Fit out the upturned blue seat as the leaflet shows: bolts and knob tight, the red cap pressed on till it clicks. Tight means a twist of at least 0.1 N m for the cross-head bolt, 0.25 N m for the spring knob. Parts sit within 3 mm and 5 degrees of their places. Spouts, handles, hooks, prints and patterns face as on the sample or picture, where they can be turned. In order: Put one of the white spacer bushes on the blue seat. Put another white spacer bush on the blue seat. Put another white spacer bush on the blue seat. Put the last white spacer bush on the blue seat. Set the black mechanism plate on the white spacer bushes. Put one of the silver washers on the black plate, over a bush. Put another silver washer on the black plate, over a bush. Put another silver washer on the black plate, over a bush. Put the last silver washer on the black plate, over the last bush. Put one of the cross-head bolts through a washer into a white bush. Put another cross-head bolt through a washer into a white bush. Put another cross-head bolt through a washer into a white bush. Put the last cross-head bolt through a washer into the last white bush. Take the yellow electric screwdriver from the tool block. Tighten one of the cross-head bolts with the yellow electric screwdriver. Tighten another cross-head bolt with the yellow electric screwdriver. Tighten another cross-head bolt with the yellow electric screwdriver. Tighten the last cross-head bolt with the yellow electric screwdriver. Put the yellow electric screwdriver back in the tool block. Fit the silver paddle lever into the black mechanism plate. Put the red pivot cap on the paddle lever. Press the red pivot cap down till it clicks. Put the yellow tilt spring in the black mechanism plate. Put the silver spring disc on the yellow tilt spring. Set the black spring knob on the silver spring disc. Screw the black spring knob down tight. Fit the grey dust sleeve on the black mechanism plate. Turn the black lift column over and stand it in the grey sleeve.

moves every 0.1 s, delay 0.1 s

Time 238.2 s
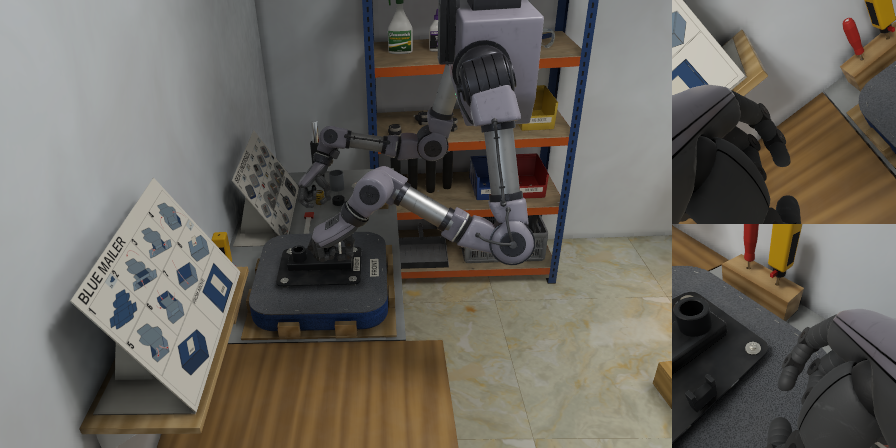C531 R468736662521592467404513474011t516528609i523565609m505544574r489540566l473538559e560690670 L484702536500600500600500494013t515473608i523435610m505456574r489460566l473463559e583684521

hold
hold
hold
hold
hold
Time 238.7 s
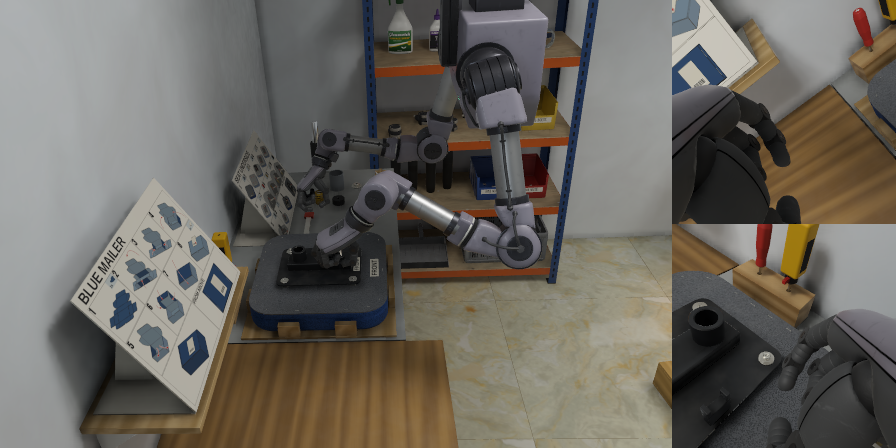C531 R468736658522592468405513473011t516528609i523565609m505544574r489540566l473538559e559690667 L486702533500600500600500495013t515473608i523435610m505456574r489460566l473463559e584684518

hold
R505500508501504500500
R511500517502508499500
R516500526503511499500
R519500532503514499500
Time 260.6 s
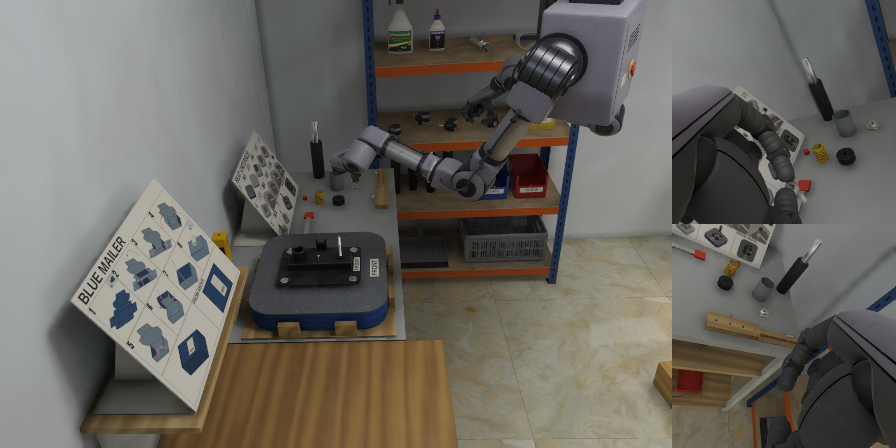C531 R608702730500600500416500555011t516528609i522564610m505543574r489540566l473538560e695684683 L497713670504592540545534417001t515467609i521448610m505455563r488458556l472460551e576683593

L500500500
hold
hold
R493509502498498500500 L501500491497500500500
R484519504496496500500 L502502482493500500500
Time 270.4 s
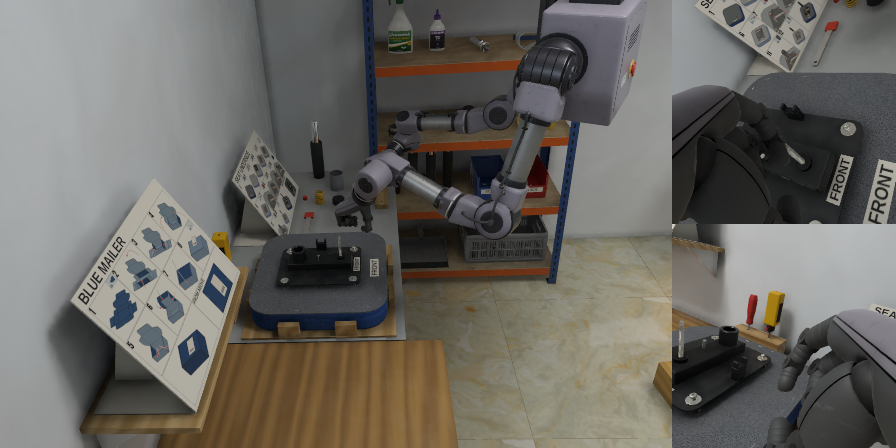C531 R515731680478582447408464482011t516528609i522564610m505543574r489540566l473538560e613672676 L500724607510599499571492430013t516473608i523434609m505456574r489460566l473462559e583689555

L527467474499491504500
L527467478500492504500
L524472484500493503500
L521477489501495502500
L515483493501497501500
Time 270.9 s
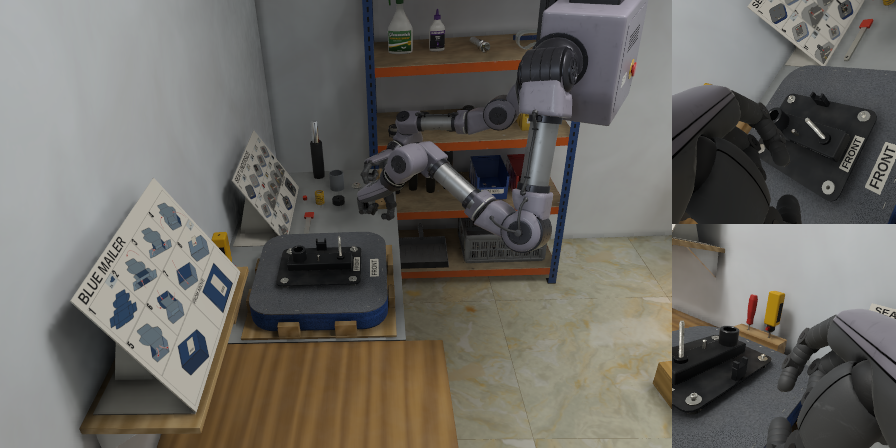C531 R515731680478582447408464482011t516528609i522564610m505543574r489540566l473538560e613672676 L514706593501600499583499444013t516473608i523434609m505456574r489460566l473462559e594686535

L510489495500498501500
L505494498
hold
hold
hold
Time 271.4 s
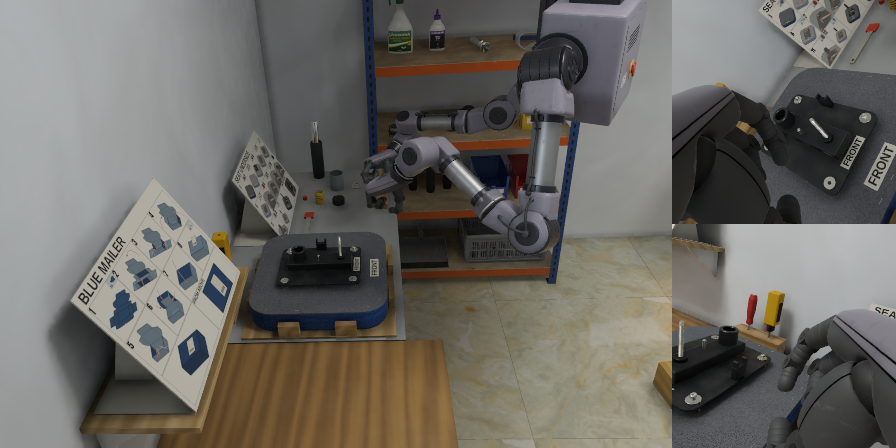C531 R515731680478582447408464482011t516528609i522564610m505543574r489540566l473538560e613672676 L518702591500600500584500446013t516473608i523434609m505456574r489460566l473462559e597684530

B501498503
B501493510
B503487519
B504480528
B506472538
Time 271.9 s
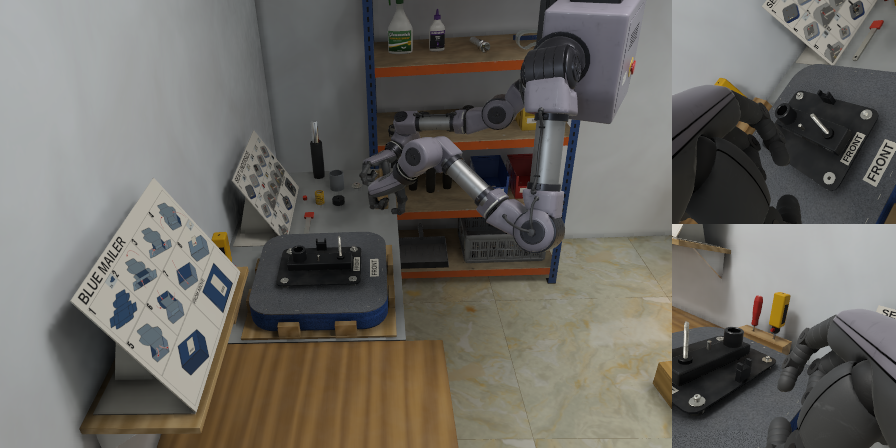C531 R514731678480582446409464479011t516528609i522564610m505543574r489540566l473538560e612672677 L520702590500600500586500449013t516473608i523434609m505456574r489460566l473462559e600684531

B507466547
B509461555
B511457561
B512453567
B513450571
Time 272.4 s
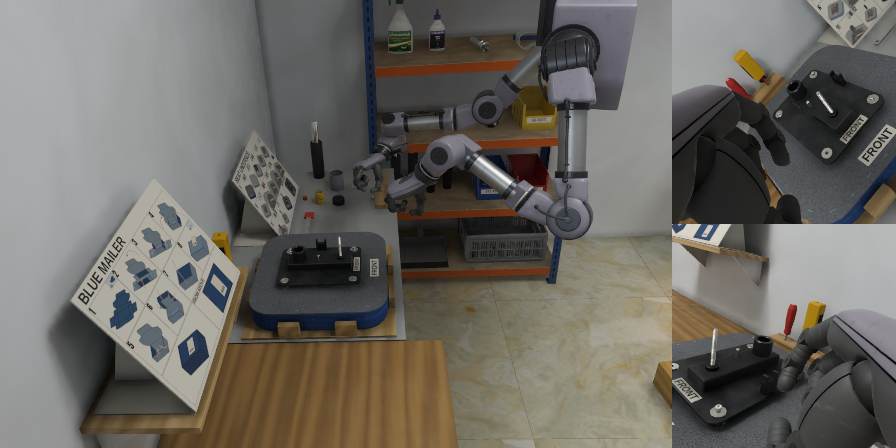C531 R508731671491582444415464461011t516528609i522564610m505543574r489540566l473538560e605672689 L532702585500600500594500467013t516473608i523434609m505456574r489460566l473462559e620684542

L500500500500500500500 B513447576
B514444580
B515443580
B515443581
B515443582
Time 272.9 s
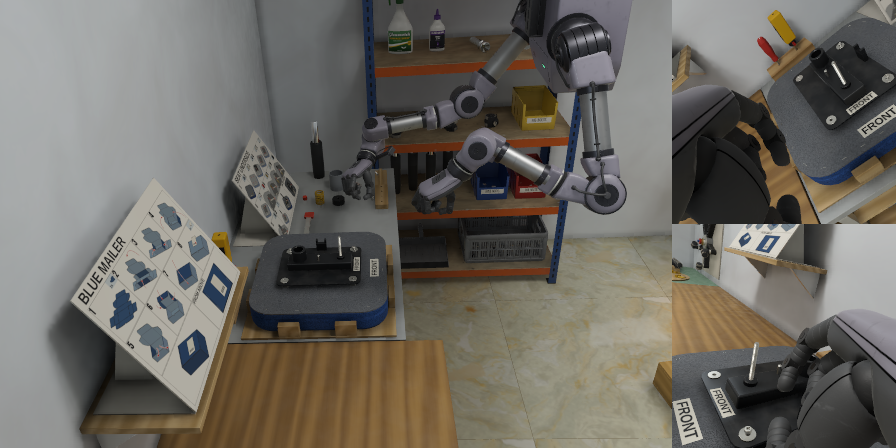C531 R503731658508582444430465438011t516528609i522564610m505543574r489540566l473538560e591672703 L551702583500600500600500495013t516473608i523434609m505456574r489460566l473462559e647683566

B515443581
B514445578
B513449572
B512453567
B511457563
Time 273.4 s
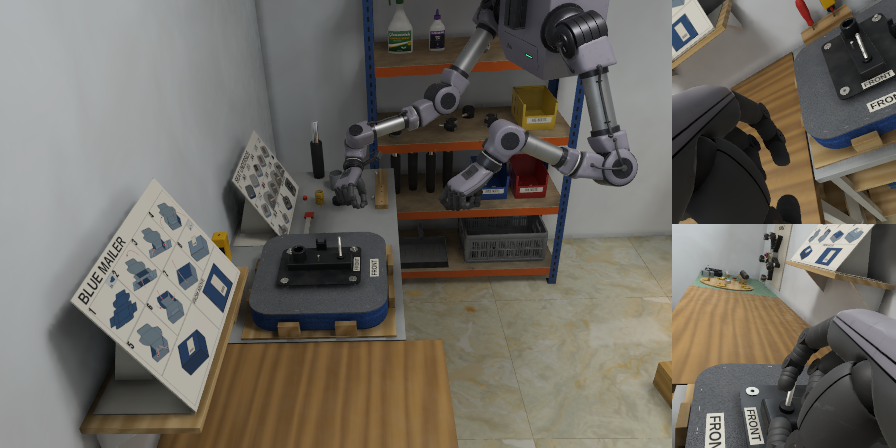C531 R502731645524582448450465421011t516528609i522564610m505543574r489540566l473538560e574671713 L569702587500600500597500524013t516473608i523434609m505456574r489460566l473462559e667683598

B509462555
B507467546
B506472538
B505479529
B503487520
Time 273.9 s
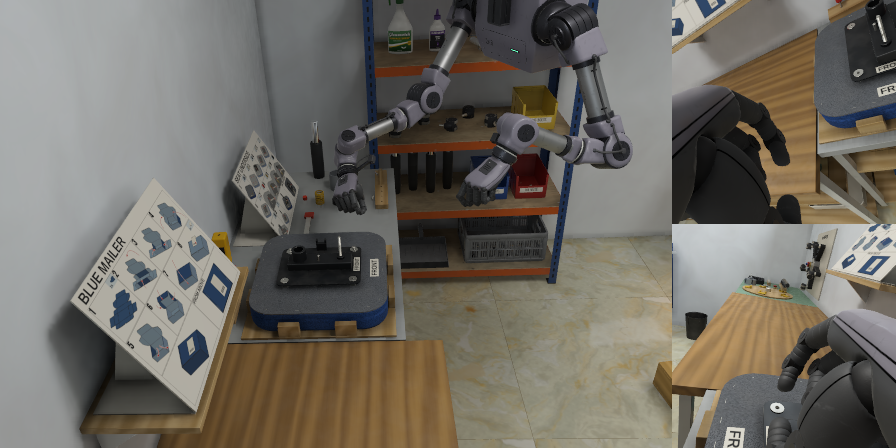C531 R503731637533582453465465413011t516528609i522564610m505543574r489540566l473538560e560672717 L579702592500600500591500541013t516473608i523434609m505456574r489460566l473462559e674684622

B501493511
hold
hold
hold
hold
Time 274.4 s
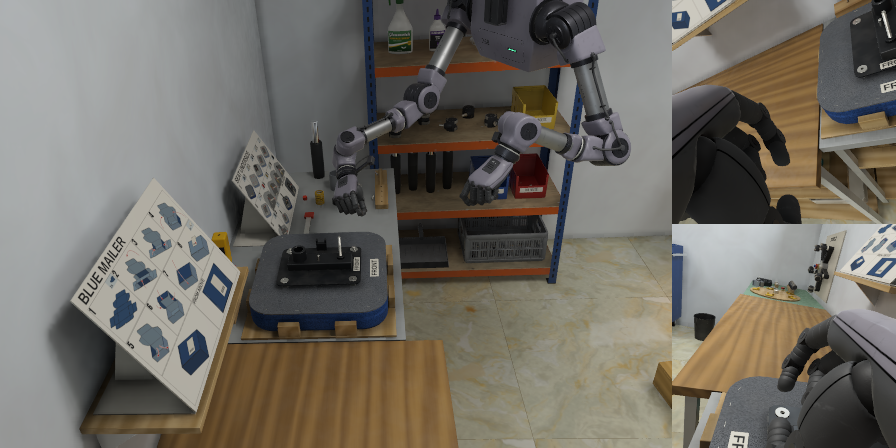C531 R504731635534582454468464412011t516528609i522564610m505543574r489540566l473538560e558672717 L581702592500600500590500544013t516473608i523434609m505456574r489460566l473462559e675684627

hold
R495500507502502498500t499498500i500502500
R489499514505505495500t500494500i501506500
R484499521508507493500t500491500i501509500
R482499525509508492500t500492501i501508500
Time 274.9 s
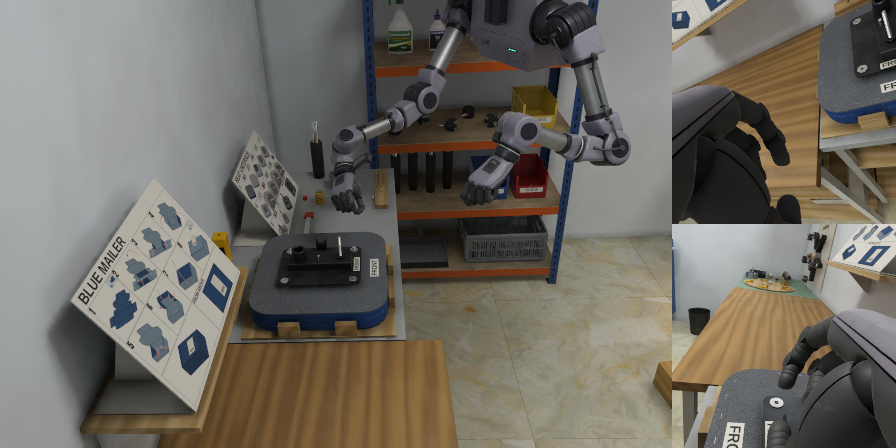C531 R501730639536583456462470412016t515525609i523568610m505543574r489540566l473538560e558672718 L581702592500600500590500544013t516473608i523434609m505456574r489460566l473462559e675684627

R481500530510510491500t500495500
R482501533510511490500
R484503535510512490500
R486504534510512490500
R487504534510513491500
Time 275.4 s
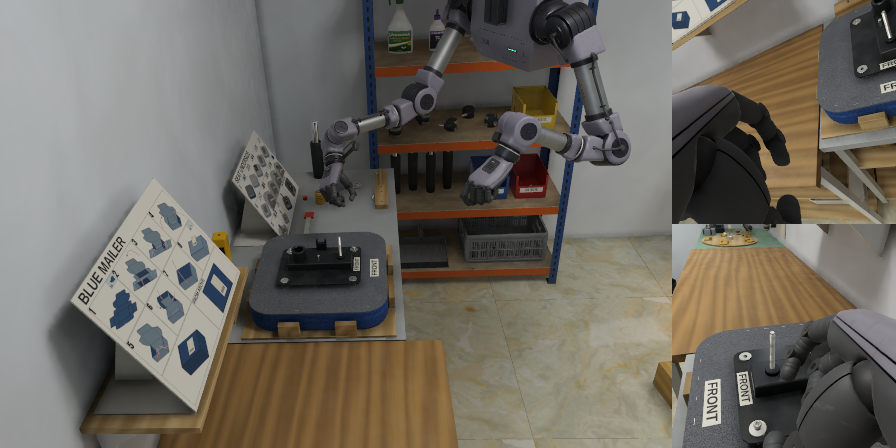C531 R492731657543582463442494419026t516518609i523574610m505543574r489540566l473538560e557675725 L581702592500600500590500544013t516473608i523434609m505456574r489460566l473462559e675684627

R489505534509514491500
R491506533509514491500
R492506533509514491500
R493507532509514492500
R495508532509515492500
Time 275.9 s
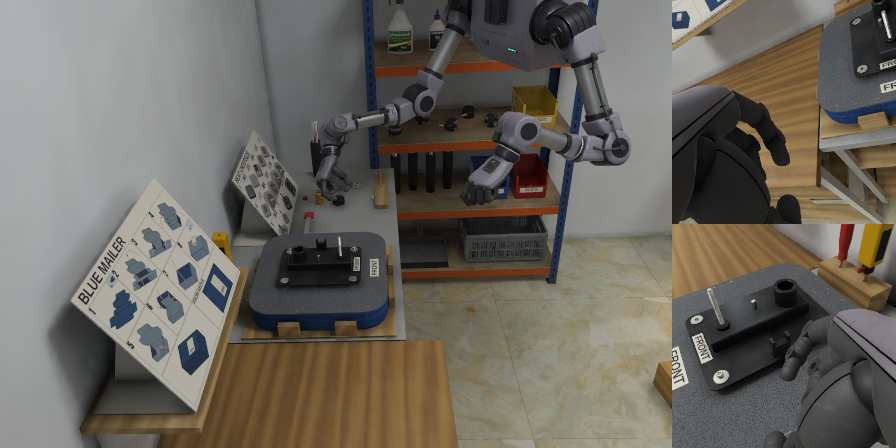C531 R488733673548581465425516435026t516518609i523574610m505543574r489540566l473538560e558679733 L581702592500600500590500544013t516473608i523434609m505456574r489460566l473462559e675684627

R496509531508515493500
R496508531508515493500
R497509533509515493500
R498510532508515493500
R500511532508516493500
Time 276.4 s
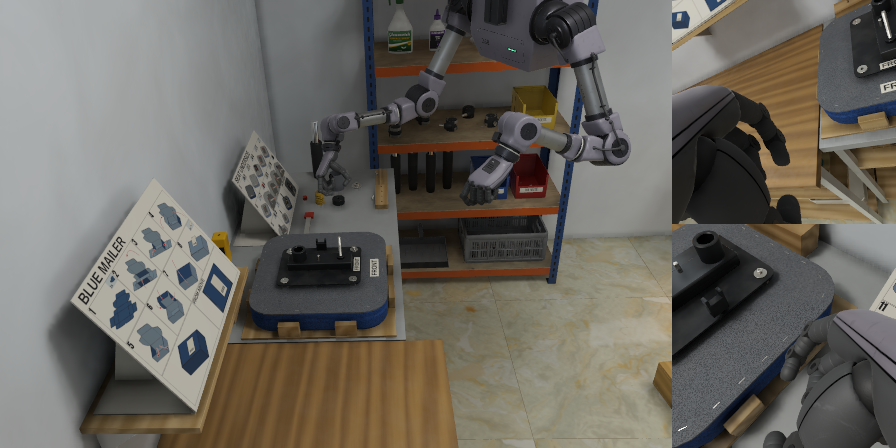C531 R486738692549579463414537466026t516518609i523574610m505543574r489540566l473538560e561682741 L581702592500600500590500544013t516473608i523434609m505456574r489460566l473462559e675684627

R500510531508516494500
R501511532508516495500
R502511532508515495500
R503512532508516495500
R503512533508517495500
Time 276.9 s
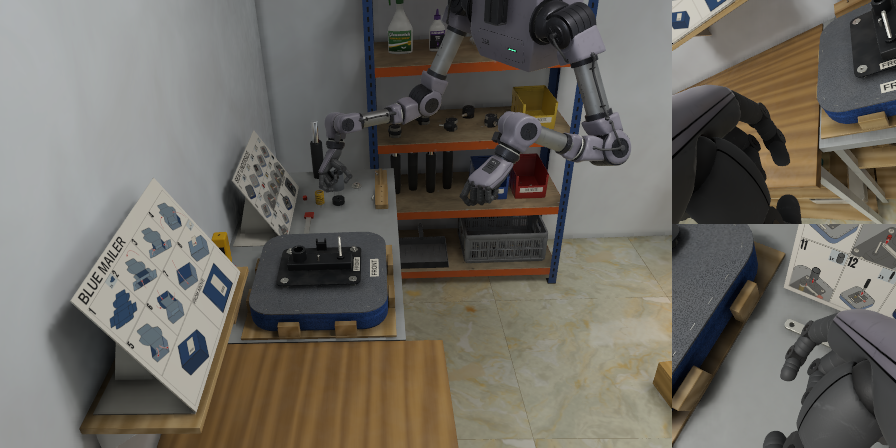C531 R487744710546579460413550498026t516518609i523574610m505543574r489540566l473538560e565685749 L581702592500600500590500544013t516473608i523434609m505456574r489460566l473462559e675684627

R504512532508516496500
R505513533508516496500
R506513533508516496500
R507513534508516497500
R508512535508516498500
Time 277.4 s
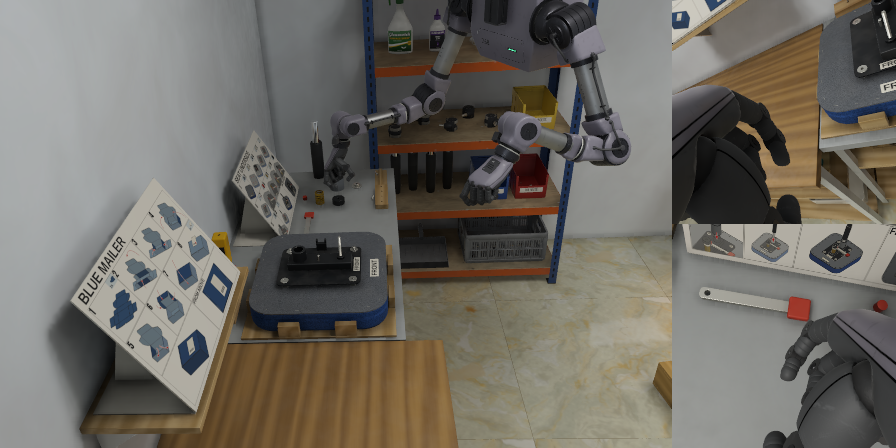C531 R490751727540582458422554532026t516518609i523574610m505543574r489540566l473538560e570687757 L581702592500600500590500544013t516473608i523434609m505456574r489460566l473462559e675684627

R509513536509517498500
R510513537509517498500
R511513537509517499500
R512513537509516500500
R513513538509516500500
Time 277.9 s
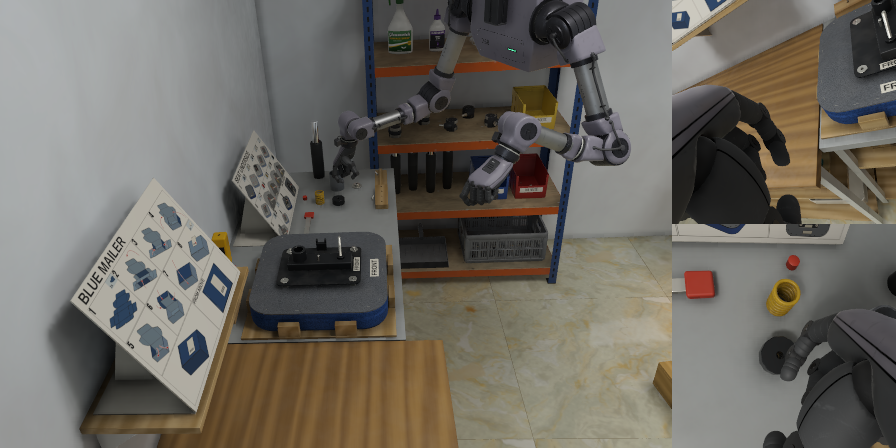C531 R495757745531586460437550559026t516518609i523574610m505543574r489540566l473538560e576689766 L581702592500600500590500544013t516473608i523434609m505456574r489460566l473462559e675684627

R514512539509517500500
R516512540510517500500
R517512541510516501500
R518511541510515502500
R520511543511515502500
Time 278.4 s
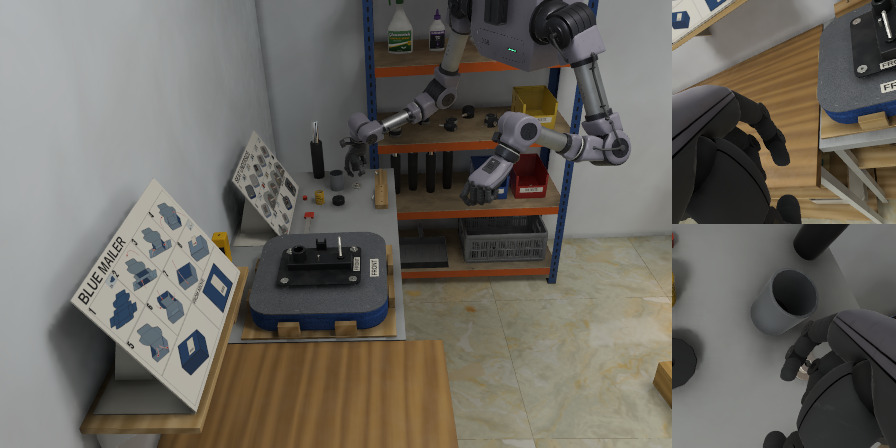C531 R503764766519593467459538583026t516518609i523574610m505543574r489540566l473538560e583689774 L581702592500600500590500544013t516473608i523434609m505456574r489460566l473462559e675684627

R521510543511515502500
R523510545511515503500
R523508545511514504500
R524507545512513504500
R523505542511512503500
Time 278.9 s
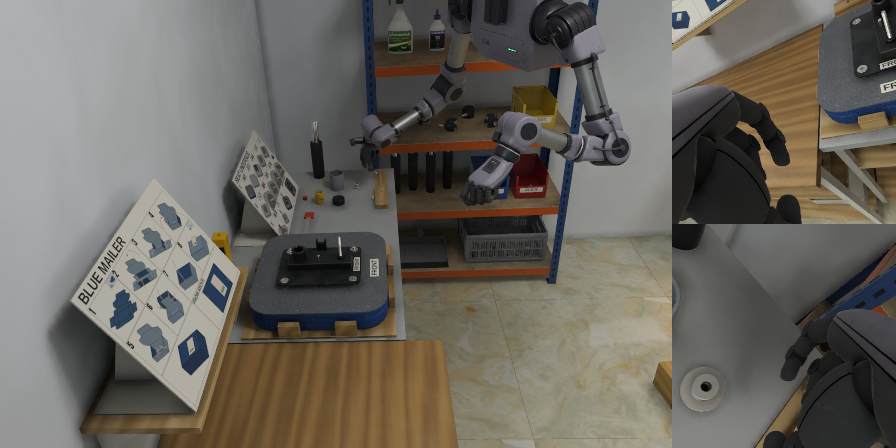C531 R516770793506599485486516598026t516518609i523574610m505543574r489540566l473538560e592687784 L581702592500600500590500544013t516473608i523434609m505456574r489460566l473462559e675684627

R521504535509510503500
R516503529508508503500
R512503521506506502500
R508502513504504501500
hold
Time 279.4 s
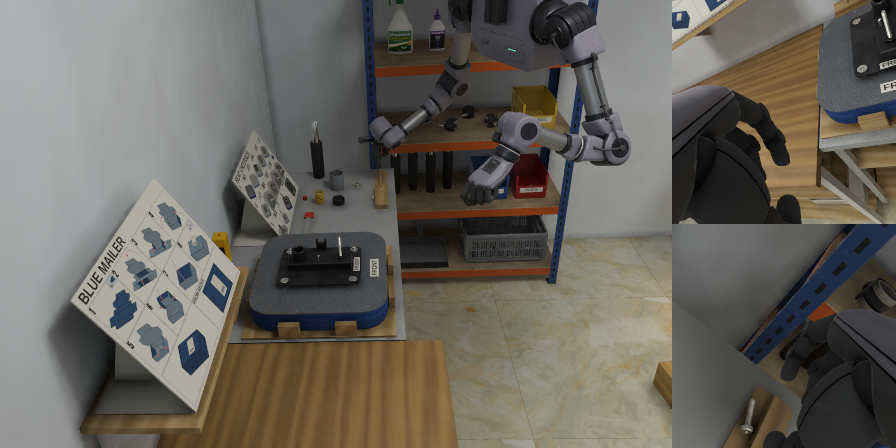C531 R525772809500600499501501600026t516518609i523574610m505543574r489540566l473538560e597685790 L581702592500600500590500544013t516473608i523434609m505456574r489460566l473462559e675684627

R501500502
hold
hold
R498506499t500501500i500499500
R497513499
R495519498
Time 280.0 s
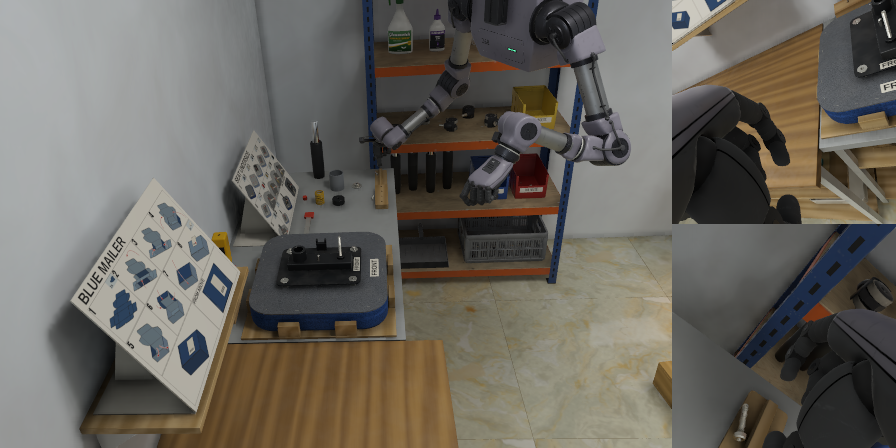C531 R525773810500600500502500600026t516518609i523574610m505543574r489540566l473538560e597685789 L581702592500600500590500544013t516473608i523434609m505456574r489460566l473462559e675684627

R495522499500500501500
R497522500
R499520500
R500513500
R500507500
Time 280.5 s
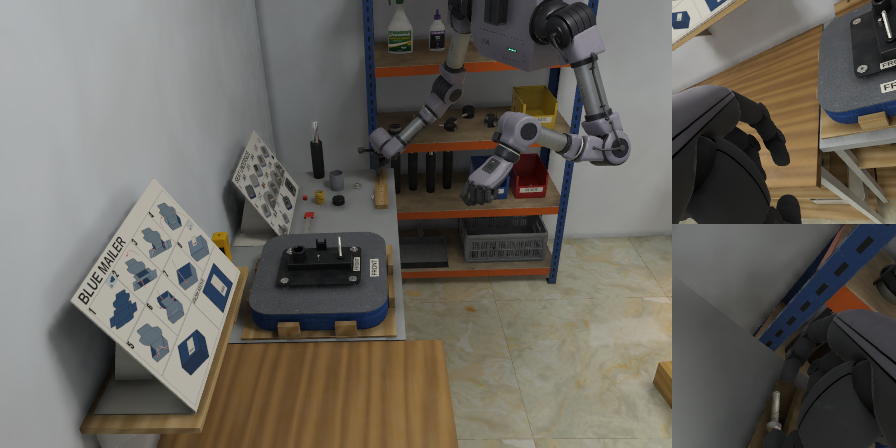C531 R524784810500600500502500600024t516519609i523574610m505543574r489540566l473538560e590688781 L581702592500600500590500544013t516473608i523434609m505456574r489460566l473462559e675684627

hold
hold
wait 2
R502501500500501500500
R502501500500502500500
hold
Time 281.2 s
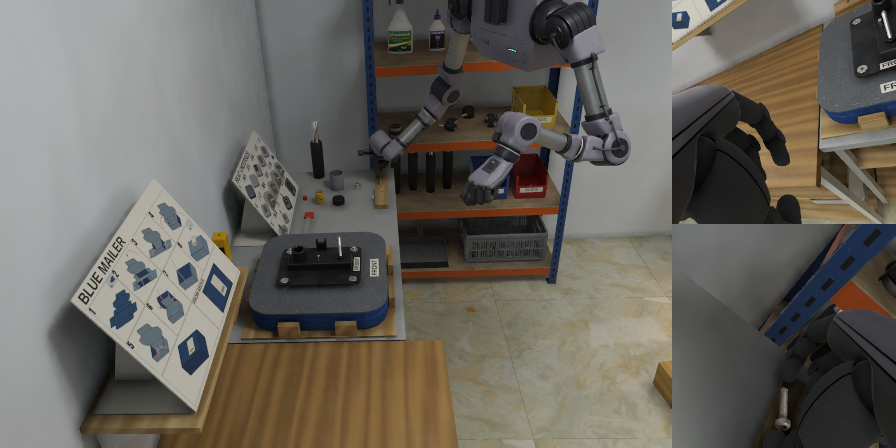C531 R523785810499600500502500600024t516519608i523573609m505543574r489540566l473538560e589688780 L581702592500600500590500544013t516473608i523434609m505456574r489460566l473462559e675684627

Rt499501500
hold
Rt500502500i500499501
Rt500505500i500495500
hold
Ri500495500
Ri499495500
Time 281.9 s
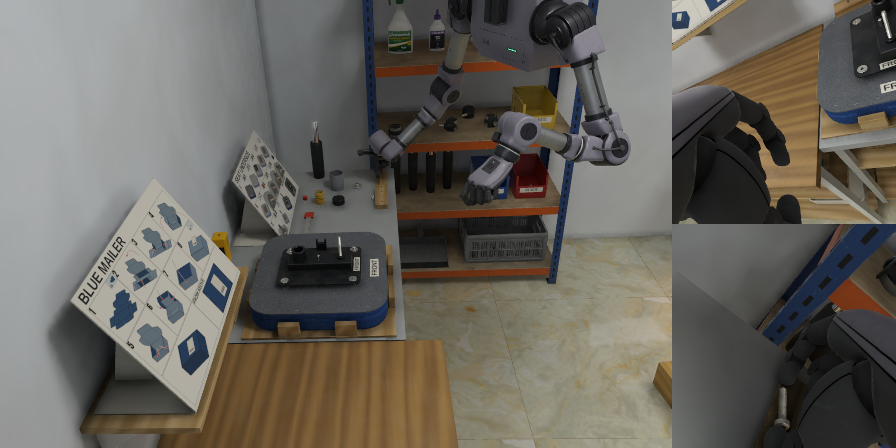C531 R523786810499600500504500600019t516522608i523570609m505543574r489540566l473538560e588688780 L581702592500600500590500544013t516473608i523434609m505456574r489460566l473462559e675684627

Rt499502500
Rt499499500i500499500
Rt500501499i500499499m500500499r500500499l500500499
Rt500504499i500496498m500500497r500500497l500500497
hold
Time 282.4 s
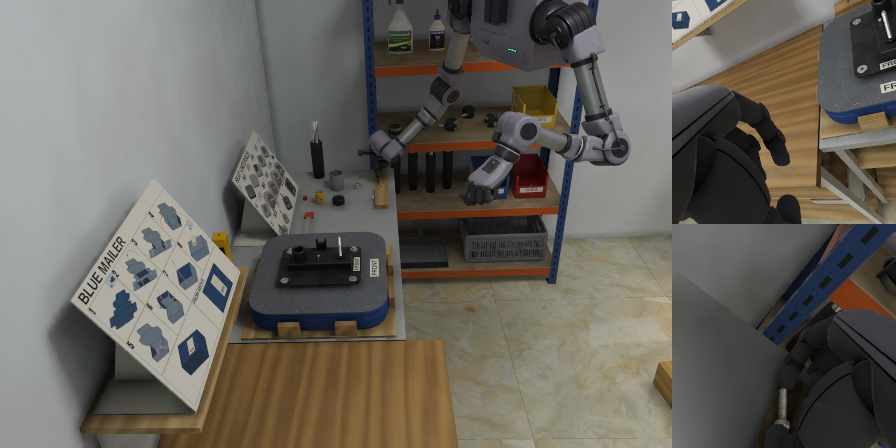C531 R523786810499600500504500600017t516523608i523566610m505543574r489540566l473538560e588688780 L581702592500600500590500544013t516473608i523434609m505456574r489460566l473462559e675684627

Rt500505499i500495499m500500497r500500497
Rm500500497r500500497l500500498
Rm500500497l500500498
Rm500500497r500500497l500500498
Rm500500497l500500498
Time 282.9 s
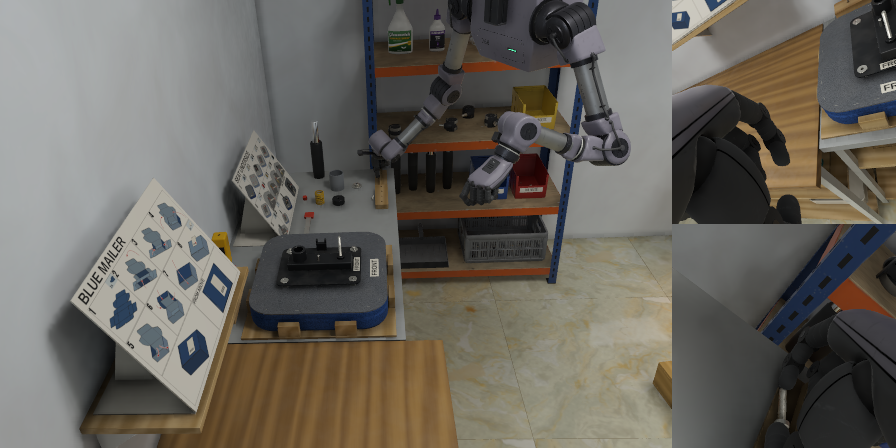C531 R524785810499600500504500600016t516524608i523566609m505544570r489540561l473538556e589688780 L581702592500600500590500544013t516473608i523434609m505456574r489460566l473462559e675684627

Rm500500497r500501497l500501498
hold
Rm500500497r500501498l500501498
R500499500
R498497500m500501498r500501499l500501498
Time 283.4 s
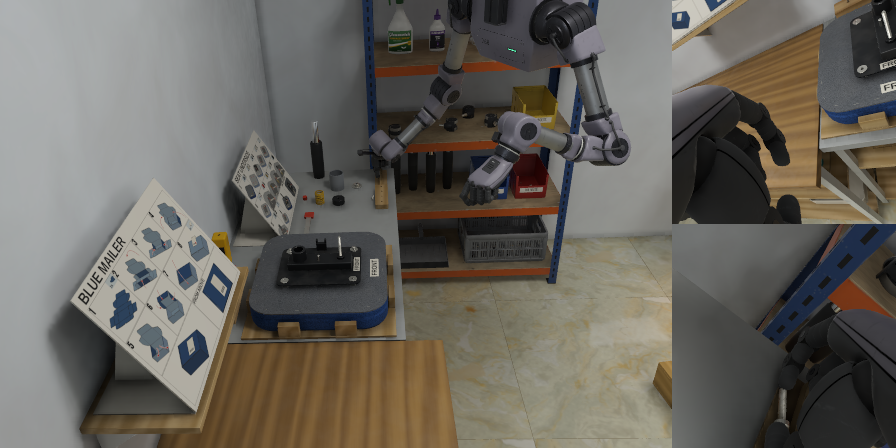C531 R524785810499600500504500600015t516524608i523566609m505544565r488541557l473539553e589688780 L581702592500600500590500544013t516473608i523434609m505456574r489460566l473462559e675684627

R491497500
R482497499t500502499i500496498m500501500l500501500
R477498498t500501500i500497499m500500502r500500501l500500502
R477499498m500500503r500499502
R477500498m500499503r500499503l500499502
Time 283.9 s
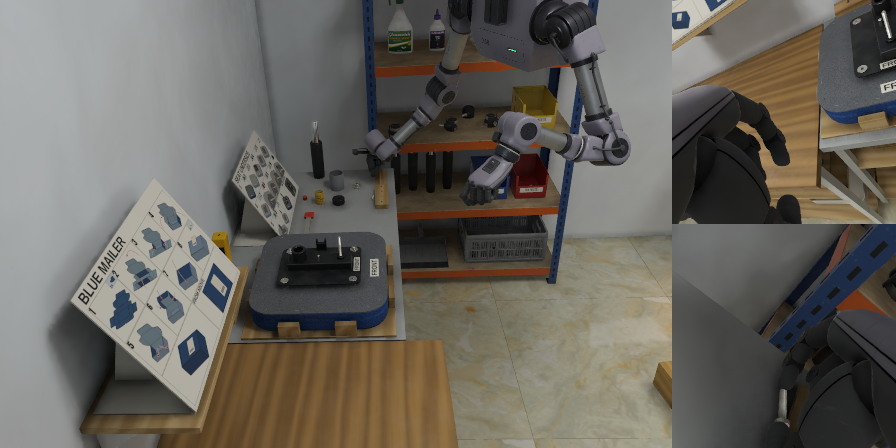C531 R517784810499600500503500600016t516525608i523566610m505545564r488542557l472540552e583688778 L581702592500600500590500544013t516473608i523434609m505456574r489460566l473462559e675684627

R477501498m500500503l500499502
R480503499
R484505499
R491505499
R497504499
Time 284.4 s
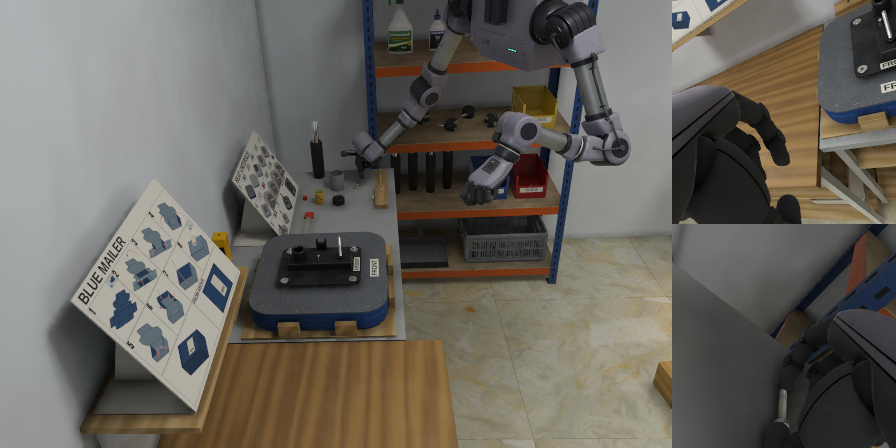C531 R506786809500600500503500600016t516525608i523566610m505544568r488541559l473539554e567685771 L581702592500600500590500544013t516473608i523434609m505456574r489460566l473462559e675684627

R501503500
hold
hold
R501500500t500503499i500497499m500500499
Rl500500499
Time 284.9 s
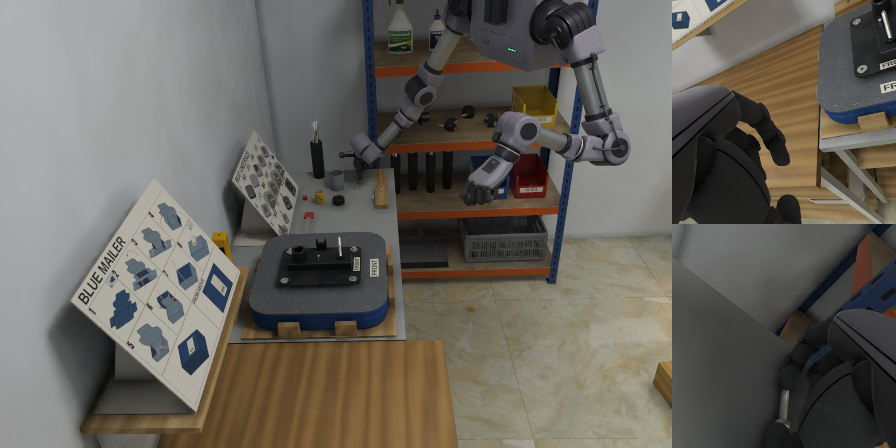C531 R505786809499600500503500600016t516524609i523566609m505544568r488541559l473539554e564684769 L581702592500600500590500544013t516473608i523434609m505456574r489460566l473462559e675684627

Rr500500499
Ri500496499m500500499
Ri500497499
R501501500t500501500i500499500
R502502500t500499500i500501500m500500501r500500501
